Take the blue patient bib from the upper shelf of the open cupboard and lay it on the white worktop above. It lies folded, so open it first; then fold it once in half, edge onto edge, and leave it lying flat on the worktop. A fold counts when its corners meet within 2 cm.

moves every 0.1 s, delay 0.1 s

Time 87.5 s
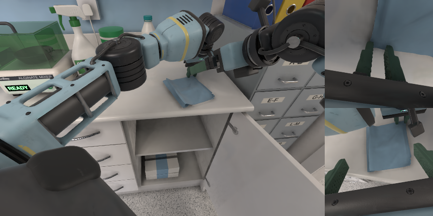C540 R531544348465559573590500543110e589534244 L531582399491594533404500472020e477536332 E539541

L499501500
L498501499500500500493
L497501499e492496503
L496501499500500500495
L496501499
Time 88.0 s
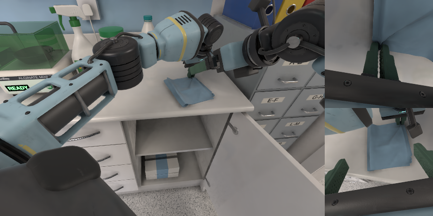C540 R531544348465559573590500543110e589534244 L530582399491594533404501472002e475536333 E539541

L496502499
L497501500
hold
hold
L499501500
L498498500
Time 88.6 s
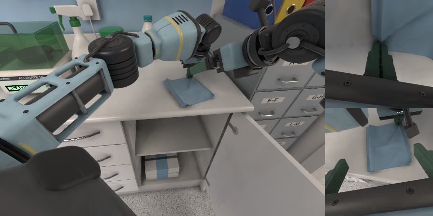C540 R531544348465559573590500543110e589534244 L529582399491594533404501472002e473535334 E539541

L497494500
L498491500
L498491499
L499495499
L499498500
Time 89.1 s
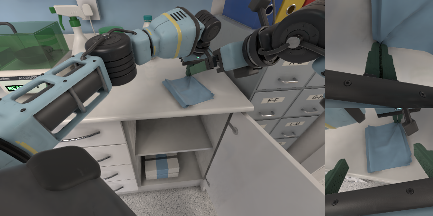C540 R531544348465559573590500543110e589534244 L528580398491594533404501472002e471534335 E539541

hold
hold
L501503499
L501506499500500500519
hold
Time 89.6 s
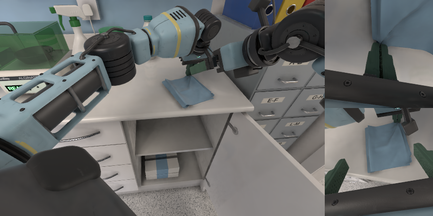C540 R531544348465559573590500543110e589534244 L528580398491594533404501472002e471534335 E539541

hold
L500498500
L500496500
L500492500
L500487500
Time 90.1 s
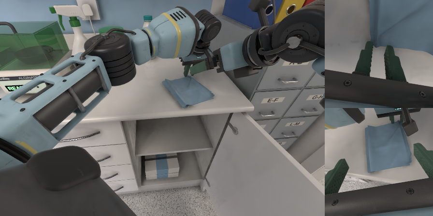C540 R531544348465559573590500543110e589534244 L528579398491594533404501472021e471534335 E539541

L500484500
L500485499
L500491499
hold
hold
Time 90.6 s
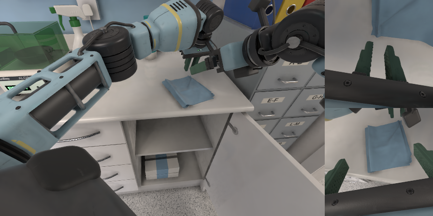C540 R531544348465559573590500543110e589534244 L528573398491594533404501472021e472531334 E539541

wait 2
L496491498500500500540
L492481494500500500540
L485470490500500500540
L479465486500500500540
L471467482499499500540e461483506
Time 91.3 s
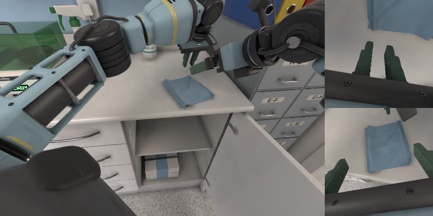C540 R531544348465559573590500543110e589534244 L525566396491594533404501472021e466528335 E539541

L466472478499499500540
L463475476499499500540
L463476476499499500540
L463477477499499501540e461491499
L466478478e463485495
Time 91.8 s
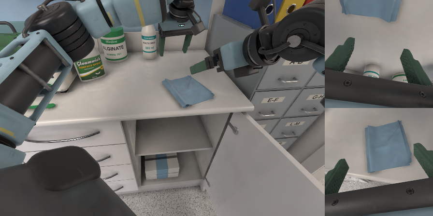C540 R531544348465559573590500543110e589533244 L507550384491594533404501471085e444521338 E539541

L472482482e471488495
L480488487e482494497
L490495494
hold
L500500500
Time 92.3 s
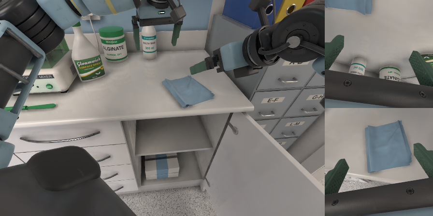C540 R531544348465559573590500543110e589533244 L494542376490594533404500470110e431517336 E539541

hold
hold
hold
hold
hold
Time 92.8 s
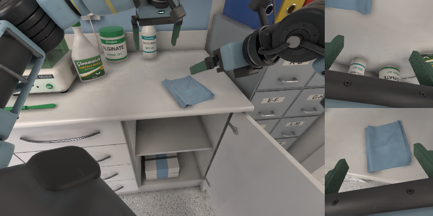C540 R531544348465559573590500543110e589533244 L494542376490594533405500470110e431517336 E539541

hold
hold
hold
hold
hold
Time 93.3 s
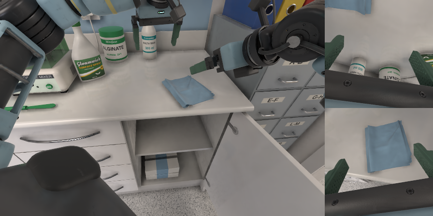C540 R531544348465559573590500543110e589533244 L494542376490594533405500470110e431517336 E539541

done
